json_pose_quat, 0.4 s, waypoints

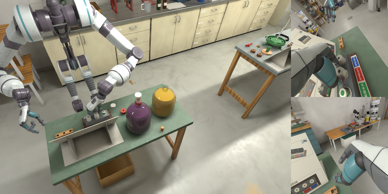R 543 -345 164, 46 47 -75, 72 -70 0, 24, tips 21 27 153, 22 89 155, 8 54 93. L 542 25 99, 2 1 -100, -21 98 1, 16, tips 21 -31 152, 23 -80 154, 9 -55 79. Base. Camera 1442 -16 1185, -60 31 -74, 45 89 1
{"right": {"position": [0.543, -0.345, 0.164], "rotation": [0.135, -0.862, -0.365, -0.325], "gripper": 0.024, "thumb": [0.021, 0.027, 0.153], "index": [0.022, 0.089, 0.155], "middle": [0.008, 0.054, 0.093]}, "left": {"position": [0.542, 0.025, 0.099], "rotation": [0.010, -0.108, 0.994, 0.005], "gripper": 0.016, "thumb": [0.021, -0.031, 0.152], "index": [0.023, -0.080, 0.154], "middle": [0.009, -0.055, 0.079]}, "base": [0.000, 0.000, 0.000]}

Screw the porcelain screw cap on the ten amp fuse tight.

{"right": {"rotation": [0.136, -0.862, -0.365, -0.325]}, "left": {"position": [0.540, 0.026, 0.099], "rotation": [0.002, 0.301, 0.954, 0.004], "gripper": 0.001, "thumb": [0.022, -0.044, 0.150], "index": [0.025, -0.064, 0.150], "middle": [0.009, -0.056, 0.079]}}
